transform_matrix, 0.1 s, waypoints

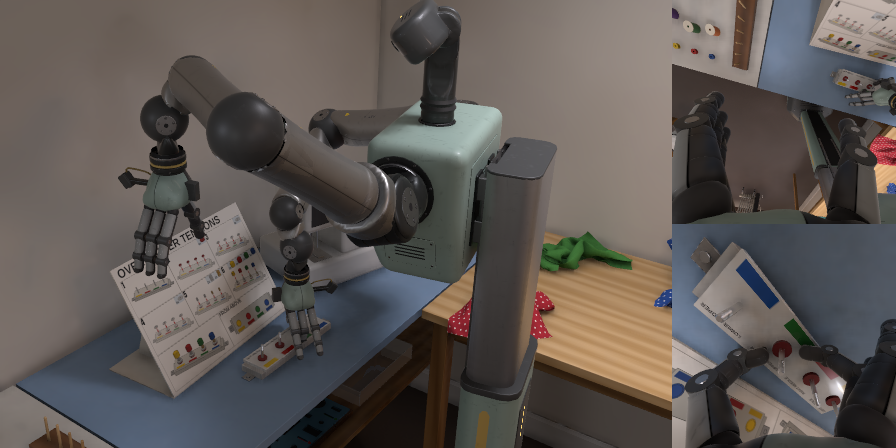R 370 -51 26, 0 0 -100, -69 72 0, 31, tips 0 -25 129, 23 102 129, 0 23 130, -23 99 133. L 410 341 427, 0 0 -100, 0 -100 0, 126, tips 0 76 145, 23 -74 147, 0 -74 147, -23 -74 147. Base. Camera -312 1330 1047, 35 -83 -43, -92 -40 2
right matrix: -0.721 -0.693 0.004 0.370 -0.693 0.721 0.005 -0.051 -0.006 0.001 -1.000 0.026; gripper: 0.031; thumb: 0.000 -0.025 0.129; index: 0.023 0.102 0.129; middle: 0.000 0.023 0.130; ring: -0.023 0.099 0.133
left matrix: 1.000 0.001 -0.002 0.410 0.001 -1.000 -0.001 0.341 -0.002 0.001 -1.000 0.427; gripper: 0.126; thumb: 0.000 0.076 0.145; index: 0.023 -0.074 0.147; middle: 0.000 -0.074 0.147; ring: -0.023 -0.074 0.147
base: 0.000 0.000 0.000

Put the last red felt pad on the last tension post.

right matrix: -0.729 -0.685 0.007 0.370 -0.685 0.729 0.008 -0.051 -0.011 0.001 -1.000 0.033; index: 0.023 0.101 0.130; ring: -0.023 0.102 0.130
left matrix: 1.000 0.001 -0.001 0.410 0.001 -1.000 0.000 0.341 -0.001 0.000 -1.000 0.427
